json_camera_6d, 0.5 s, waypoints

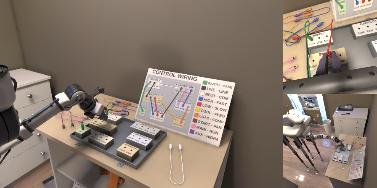R -183 110 949, 35 49 80, 84 21 -50, 11. Base. Camera 560, 1 -92 -39
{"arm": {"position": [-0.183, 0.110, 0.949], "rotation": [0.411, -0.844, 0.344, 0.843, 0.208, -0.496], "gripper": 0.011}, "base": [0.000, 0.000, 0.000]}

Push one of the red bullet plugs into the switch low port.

{"arm": {"position": [-0.184, 0.128, 0.958], "rotation": [0.411, -0.844, 0.344, 0.843, 0.208, -0.496], "gripper": 0.000}, "base": [0.000, 0.000, 0.000]}
